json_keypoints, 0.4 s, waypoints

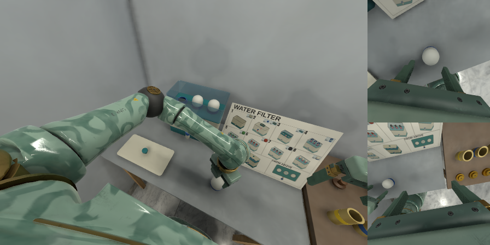R 385 -315 271, 0 -1 -100, 0 -100 1, 110. L 358 -30 103, 0 -1 -100, -64 -77 1, 69. Base. Head 24 48. Camera 136 36 640, 61 27 -74, 41 -91 0
{"right": {"points": [385.6, -314.2, 391.2, 385.3, -249.8, 270.8, 385.3, -379.8, 271.5]}, "left": {"points": [357.8, -28.2, 223.4, 329.6, -63.9, 103.9, 386.0, 4.4, 103.0]}, "base": [0.0, 0.0, 0.000], "head": [0.418, 0.836]}

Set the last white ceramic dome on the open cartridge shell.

{"right": {"points": [384.9, -318.0, 390.2, 384.8, -253.1, 270.2, 384.8, -383.1, 270.3]}, "left": {"points": [357.3, -31.5, 223.4, 329.2, -66.5, 103.6, 385.7, 1.7, 103.2]}, "base": [-0.1, -1.0, -0.002], "head": [0.417, 0.837]}
